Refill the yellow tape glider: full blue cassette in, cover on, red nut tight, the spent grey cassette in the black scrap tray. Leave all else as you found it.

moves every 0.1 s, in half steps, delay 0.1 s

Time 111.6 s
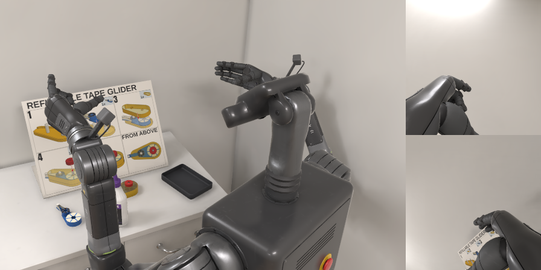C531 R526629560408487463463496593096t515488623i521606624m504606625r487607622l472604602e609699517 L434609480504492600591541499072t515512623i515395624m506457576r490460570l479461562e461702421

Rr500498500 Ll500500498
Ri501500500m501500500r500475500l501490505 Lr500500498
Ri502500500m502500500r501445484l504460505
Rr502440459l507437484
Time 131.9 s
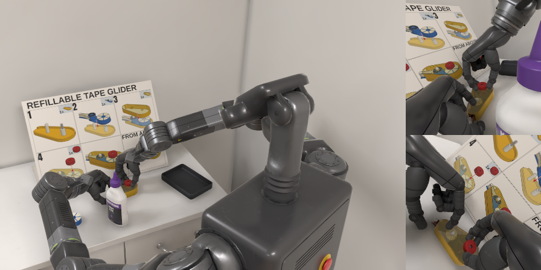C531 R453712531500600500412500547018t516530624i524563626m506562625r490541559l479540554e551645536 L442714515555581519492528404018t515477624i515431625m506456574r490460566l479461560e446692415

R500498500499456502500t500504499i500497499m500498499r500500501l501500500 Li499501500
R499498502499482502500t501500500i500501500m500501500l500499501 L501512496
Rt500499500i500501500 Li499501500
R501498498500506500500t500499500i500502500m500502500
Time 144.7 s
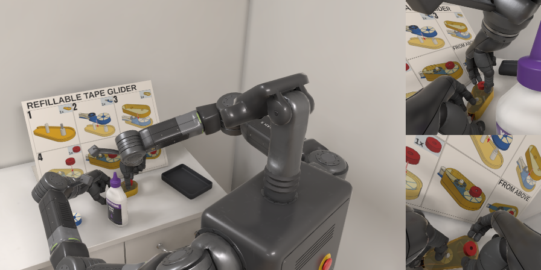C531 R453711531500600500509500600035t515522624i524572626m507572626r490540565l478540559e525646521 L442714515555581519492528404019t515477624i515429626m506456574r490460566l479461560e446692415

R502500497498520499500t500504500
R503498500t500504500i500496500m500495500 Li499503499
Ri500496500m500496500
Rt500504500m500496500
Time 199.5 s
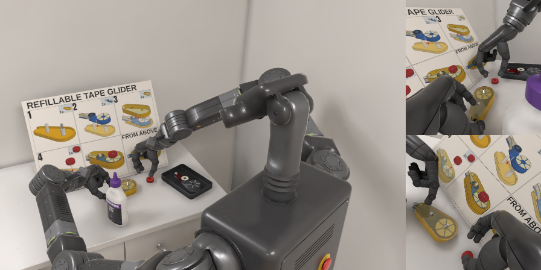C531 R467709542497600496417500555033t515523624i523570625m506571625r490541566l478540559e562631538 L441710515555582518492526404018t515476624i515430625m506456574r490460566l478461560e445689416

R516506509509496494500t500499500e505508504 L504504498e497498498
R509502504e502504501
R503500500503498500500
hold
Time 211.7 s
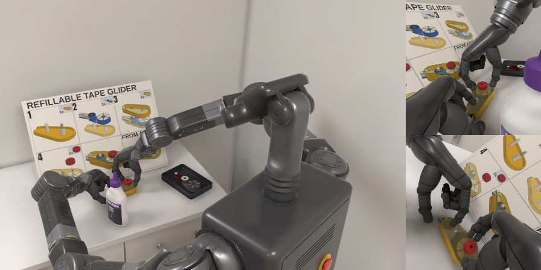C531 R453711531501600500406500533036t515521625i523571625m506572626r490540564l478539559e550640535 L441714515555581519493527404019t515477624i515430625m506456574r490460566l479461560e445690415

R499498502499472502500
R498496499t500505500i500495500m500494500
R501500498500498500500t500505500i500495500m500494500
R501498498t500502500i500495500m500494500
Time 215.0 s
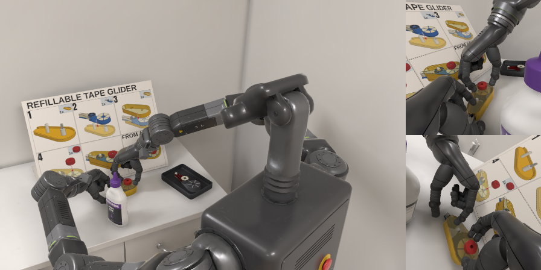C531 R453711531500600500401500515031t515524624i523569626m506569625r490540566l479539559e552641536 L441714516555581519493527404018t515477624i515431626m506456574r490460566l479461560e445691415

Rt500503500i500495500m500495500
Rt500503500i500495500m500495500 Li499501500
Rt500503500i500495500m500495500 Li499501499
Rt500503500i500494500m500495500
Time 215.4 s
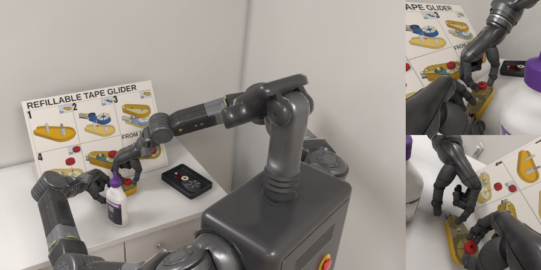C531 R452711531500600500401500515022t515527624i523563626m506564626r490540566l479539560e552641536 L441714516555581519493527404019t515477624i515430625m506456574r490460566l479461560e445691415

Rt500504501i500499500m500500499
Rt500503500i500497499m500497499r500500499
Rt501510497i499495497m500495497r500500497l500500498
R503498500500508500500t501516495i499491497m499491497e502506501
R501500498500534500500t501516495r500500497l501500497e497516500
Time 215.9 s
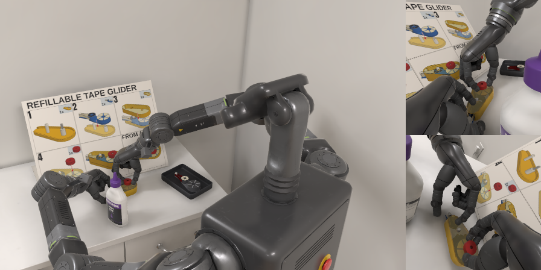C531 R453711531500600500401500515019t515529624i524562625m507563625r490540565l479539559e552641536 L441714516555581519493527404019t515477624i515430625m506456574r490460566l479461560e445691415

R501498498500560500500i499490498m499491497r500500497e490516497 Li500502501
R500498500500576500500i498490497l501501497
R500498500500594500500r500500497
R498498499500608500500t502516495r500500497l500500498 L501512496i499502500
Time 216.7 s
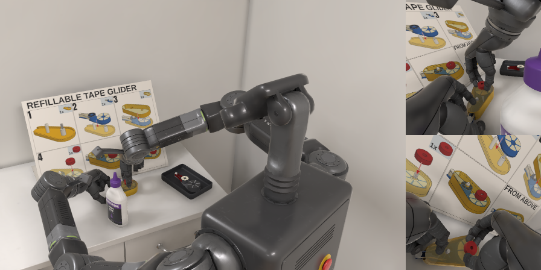C531 R453711532499600500495500600018t514529624i524560625m506562625r490541558l479540553e530645524 L441714515555581519493527404019t515477624i515429626m506456574r490460566l479461560e445690415

R501496496501568498500t501503499i499499499m500498499r500499501
R501498496500528497500t500499500i500501500m500501500l500500501
R501498498498504499500t500498500i500501500m500501500
R503498500500486500500t500498500i500502500m500502500
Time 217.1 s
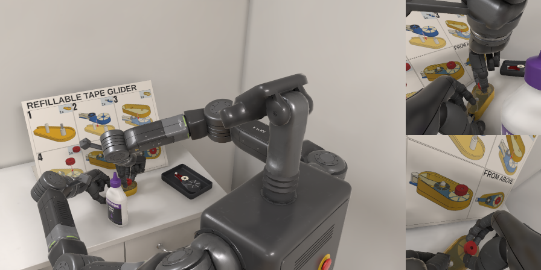C531 R452711531500600500526500597021t514527624i524562625m506563626r490540559l478540553e523647519 L441714515555581519493528404019t515477624i515429625m506456574r490460566l479461560e445690415

R502498501500446500500t500498500i500502500m500502500
R502498501500408500500t500494500i500508500m500507500r500500502l500500501
R503498500500388500500t501495500i500508500m500508500l501499502
R503498500497382500500m500506500r500501505l501498503 Li499504500
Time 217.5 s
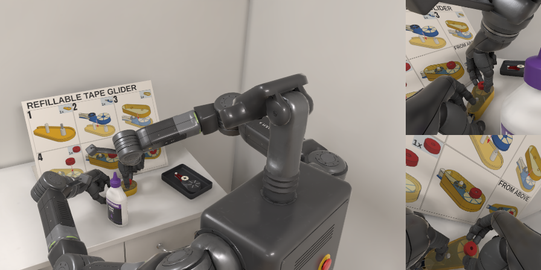C531 R452711531500600501481499598029t514523624i524567625m506568626r490540560l478540554e530644525 L441714515555581519493528404019t515477624i515429625m506456574r490460566l479461560e445691415

R503500500497382500500t501500500l501498503
R501498498499388502500l500500502
R501498498500402503500r500500502l500500502e555494524
R500496500499416502500r500500502
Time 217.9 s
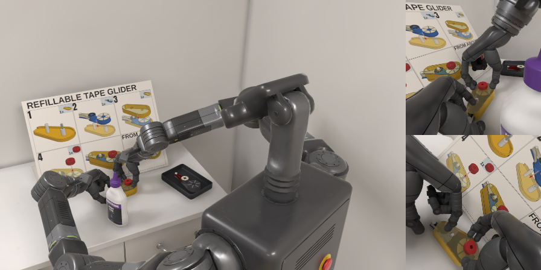C531 R453711531501600500416501554035t515522624i524571625m506572626r490540564l479538557e547643534 L441714515555581519493528404019t515477624i515430626m506456574r490460566l479461560e445690415

R500496500499428502500t500502500i500498500m500497499l500501502e520494507 Li500503499
R499496502499454502500t500504500i500495500m500494499
R499496502500480503500t500504500m500495500
Rt500504500i500495500m500496500
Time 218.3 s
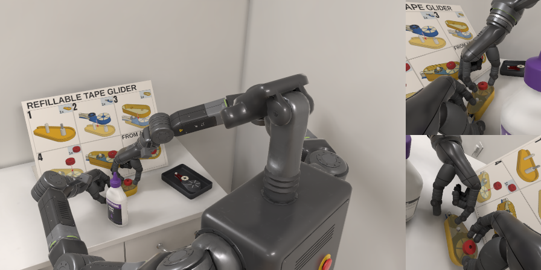C531 R453711532500600500401500514029t515524624i524568625m506568625r490540566l479539559e552642536 L441714516555581519493527404018t515477624i515430625m506456574r490460566l479461560e445691415

Rt500503500i500495500m500496500 L502510494i499502500
Rt500504500i500495500m500495500
Rt500499500i500495500
Ri499500500m500496500 L502512497
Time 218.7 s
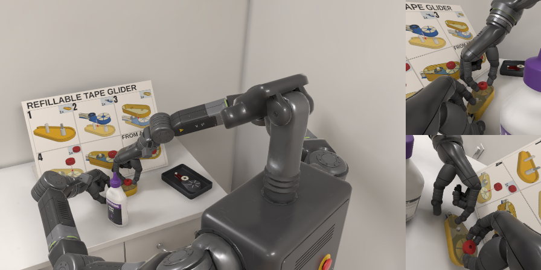C531 R453711532500600500401500514021t515527624i524563626m506563625r490540566l478539559e552642537 L441714515555581519493527404019t515477624i515430625m506456574r490460566l479461560e445691415

Rm500495500
hold
R501500498500504500500t501504499i500497499m500499499
R502500497498526499500t501510498i500494499m500497498r500500498l500500498e496508499
R502500497500554497500t501509499m500498498r500500497l501500497e490516497
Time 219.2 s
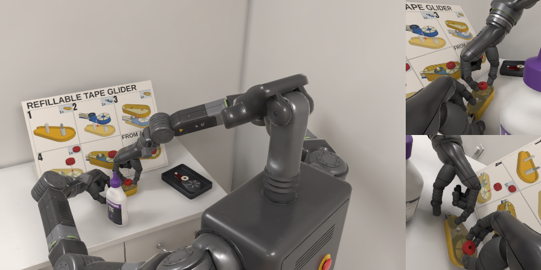C531 R453711532500600500401500517021t515526624i524563625m506560625r490540566l478539559e552643537 L441714515555581519493527404019t515477624i515430625m506456574r490460566l479461560e445691415

R501498498500572500500t501509498i499494499m500495498
R498498499502588501500t502511498i499493498m500494498r500500497l501501497
R498498499500604500500t502512497r500500497
R498498499500614500500t502515496i498492497m500494497l500500498
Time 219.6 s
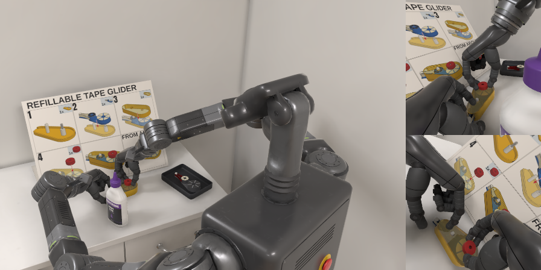C531 R453711532500600499419500559019t514527624i524562626m506560625r490540563l479540556e548644535 L441714515555581519493527404019t515477624i515430625m506456574r490460566l479461560e445691415

R498498499501618498500t503517495m500493496r500500497l500500498
R500498497501616498500m500493497l500500498
R500498497501612498500t504514496i499494498m500494498
R501498496501580498500t501506499i500497499m500497499r500500501l501500500
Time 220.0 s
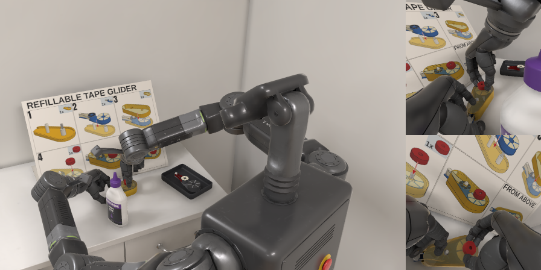C531 R453711532499600500489500599018t513528624i523561625m506560625r490540559l479540554e531645526 L441714515555581519493528404019t515477624i515430625m506456574r490460566l479461560e445691415

R501498496501538498500t500499500i500499500m499500500l500500501
R500498497t500498500i500501500m500501500
R501498498497496500500t500497500l500500501
R501498498497458500500t500497500i500502499m500502499
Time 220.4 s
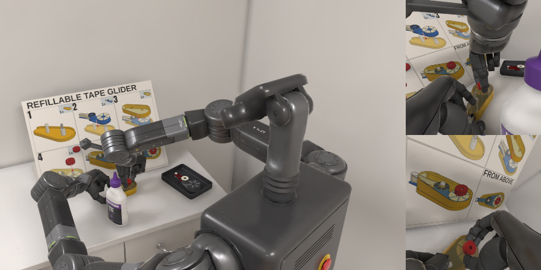C531 R453711532500600501525499597022t513526624i524563626m506562625r491540560l479540554e523647519 L441714515555581519493528404019t515477624i515430625m506456574r490460566l479461560e445691415

R500498500500416500500t500495500i500505499m500505499
R500498500500392500500t501495500i499509499m500511499r500500502l500500502 Li500502500
R503500500500386500500t501498500i500508500m500511500r500501503
R503498500499386502500t501500500i500504501m500506501r500500504
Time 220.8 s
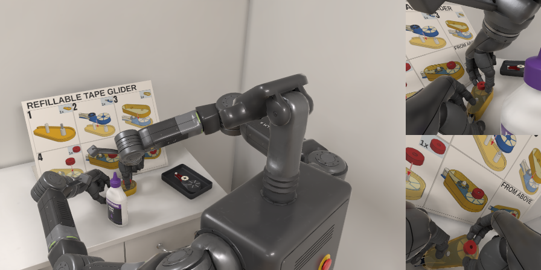C531 R452711531500600500476500597031t513522624i524567625m506567624r491540561l479540555e533645527 L441714515555581519493528404019t515477624i515430625m506456574r490460566l479461560e445691415

R503498500499386502500t501501500m500501501l500500502
R502498501499398502500e564500528
R502498501499412502500m500499500r499500502l500500502e539482514
R502498501499422502500i500499500m500499500l500499502e521474506
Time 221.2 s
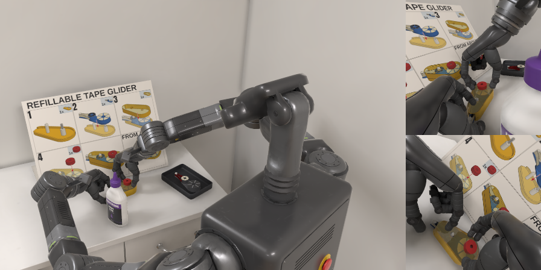C531 R453712531501600500410501544036t515522624i524572625m506573625r491540565l478540557e550642536 L441714515555581519493527404018t515477624i515430625m506456574r490460566l479461560e445691415

R499496502499446502500t500504500i500495500m500495500
R499496502499476502500i500495500
Rt500504500i500494500m500495500 Li499501500
Rt500503500i500494500m500495500
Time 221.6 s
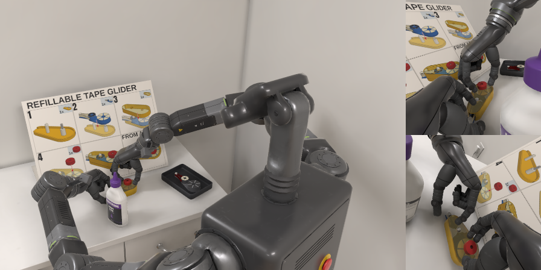C531 R453711531500600500401501514029t515524624i524568626m506569625r490540566l478539559e552641536 L441714515555581519493527404019t515477624i515430625m506456574r490460566l479461560e445691415

Rt500503500i500494500m500495500
Rt500503500i500494500m500495500
Rt500503501i500499500m500495500
Rt500501500i499497499m500499499
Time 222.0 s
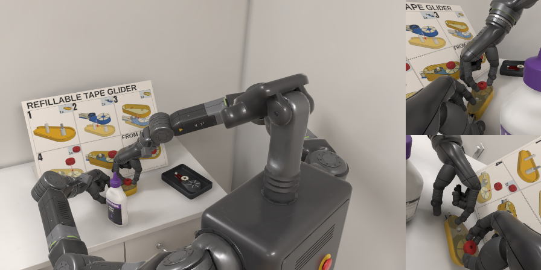C531 R452711532500600499401500514021t515527625i524563626m506563626r490540566l478539559e552641536 L441714515555581519493527404019t515477624i515430625m506456574r490460566l479461560e445691415

Rt501508498i499494498m500496498r500500498l501500499
Rt501512496i499492497m500495497r500500497l501501497
R501500498500520500500
R501500498501546498500t501511497i498492498m500493498r500500497e488502496
R501498498501564498500i498492498r500500497l501500498e482508494
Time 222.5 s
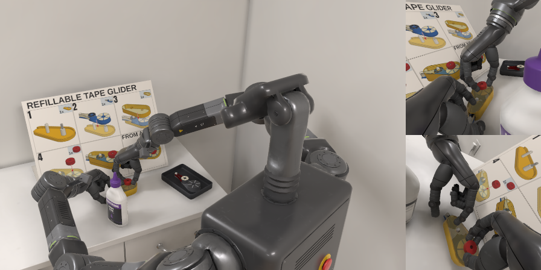C531 R453711531501600499404501529018t514529624i524561625m507563625r490540563l479540556e551641536 L441714515555581519493527404019t515477624i515429626m506456574r490460566l479461560e445691415

R501498498500580500500l500500498
R501498498500598500500t502513497i499491498r500500497l500500498
R498498499502610501500t503515496i498491497m499492497r500501497l500500498 Li498502500
R498498499502616501500t503517495i498490497l500501498 Li498502499
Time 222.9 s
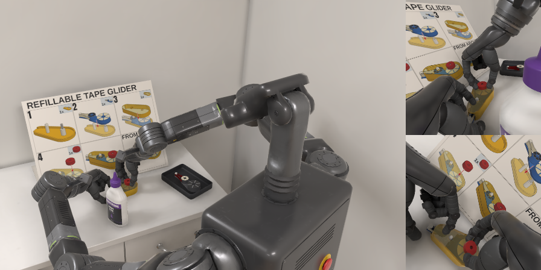C531 R453711532500600499442501582018t514528624i524560626m507562625r490540560l478540554e541641532 L441714515555581519493527404019t515477624i515429626m506456574r490460566l479461560e445690415

R498498499500616500500i498491497r500501497l500501498
R500498497500616497500l500501498 Li499503499
R501498496500598497500t502510498i499495499m500496499r500500499l500500499
R501498496501556498500t500501500i500499500m500499500r500500501l500499501
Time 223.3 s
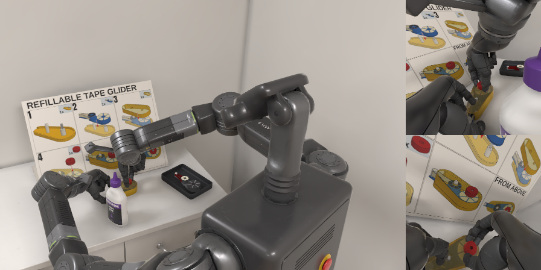C531 R453711532500600500510500600018t514528624i524560626m506562625r490541557l478541552e528644523 L441714515555581519493528404019t515477624i514429625m506456574r490460566l479461560e445690415

Rt500499500i500501500m500501500
Rt500498500i500501500m500501500
R503500500498476499500t501498499i499502499m500502499 Li500503500
R502500501498434499500t501498500i499503500m500503500
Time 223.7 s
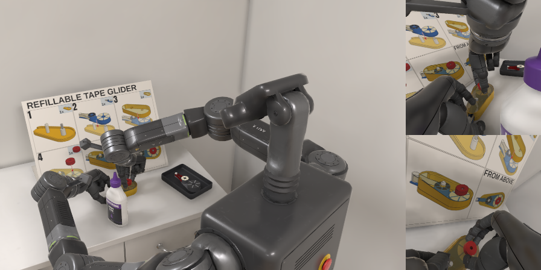C531 R452711531500600500519500598022t514526624i524562626m506564626r490541558l478540553e524645519 L441714515555581519493528404019t515477624i514429625m506456574r490460566l479461560e445690415

R502498501500400500500t501493500i500511499m500509499r500500502l501500502
R503498500500386500500i500510500m500507500l500500503
R503498500499384502500t501496500i500507500r500499506
R503498500499382502500t501500500i500501500l500500503 Li500504500
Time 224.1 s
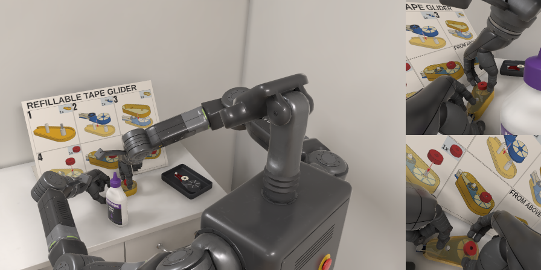C531 R452711531501600500455500589036t514520624i524572625m506571625r490541560l478540555e535642528 L441714515555581519493528404019t515477624i515429625m506456574r490460566l479461560e445691415

R503498500499392502500t500502500r500500504e572498534
R501496498499410502500r500500502
R500496500499424502500l501500502e529498512
R500496500499434502500t500503500i500497500m500497500r500500501l501499502e515500506 Li499503500
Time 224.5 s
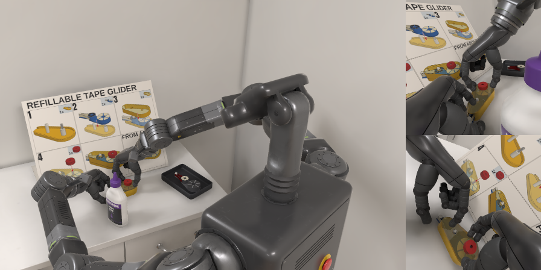C531 R453711531501600500407501538035t515522624i524572625m506572625r490540565l478540557e549641535 L441714515555581519493527404019t515477624i515430625m506456574r490460566l479461560e445691415

R499496502499460502500t500504500i500495500m500495500
R500498500499486502500t500504500i500495500m500495500
Rt500504500i500495500m500495500
Rt500503500i500495500m500495500
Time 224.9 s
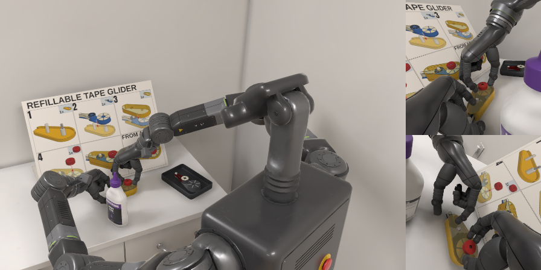C531 R453711532500600500401500514025t515526624i524566625m506566625r490540566l479539559e552641536 L441714515555581519493528404018t515477624i515430626m506456574r490460566l479461560e445690415

R501498498500500500500t500503500i500495500m500495500 L502512497
Rt500504500i500495500m500495500
Rt500499500i500499500m500495500
Rt500504499i499497499m500498499 Li500502500
R501500498500506500500t501511497i498494498m500496497r500500498l500500498
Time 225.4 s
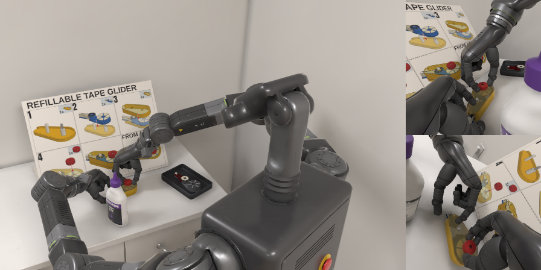C531 R453711531500600500401500514021t515527624i524563626m506561626r490540566l479539559e552641536 L441714515555581519493528404018t515477624i515430626m506456574r490460566l479461560e445690415

R501500498500532500500t501516496i498492498m500495497r500500497e496508499
R501498498501558498500t501512497i499494498m500496498l501500497e490514497
R500498497500574500500t502512497i499493498m500495498r500500497
R498498499502592501500t502514497i499492498m499493498r500500497l501501498
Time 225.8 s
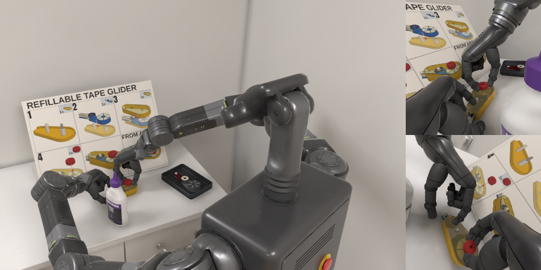C531 R453711531501600500409501541019t514529624i524562626m507562625r490540563l479539557e550643536 L441714516555581519493527404019t515477624i515430626m506456574r490460566l479461560e445691415

R498498499502608501500t503516496i499492498l500500498 Li499502499
R498498499501616498500t503517495i499491497m499492497r500500497l500500498
R498498499501616498500l500500498
R500498497501616498500t504517495r500501497l500501498
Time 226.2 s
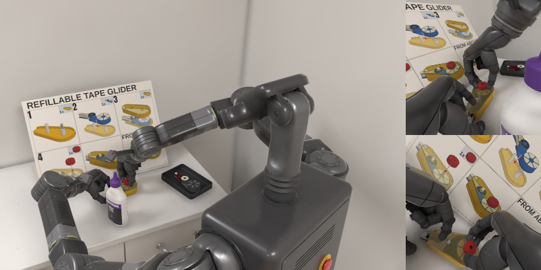C531 R453711532500600500453500588018t514529624i524562626m506561625r490540560l479539555e539643531 L441714516555581519493527404019t515477624i515429625m506456574r490460566l479461560e445691415

R500498497500610500500t503513496i499494498m500495497r500500498l500500499
R501498496500574500500t501504499i499498499m500498499r500500501
R501498496500532500500t500499500i500501500m500501500l500499501
R501498498t500498500i500501500m500501500
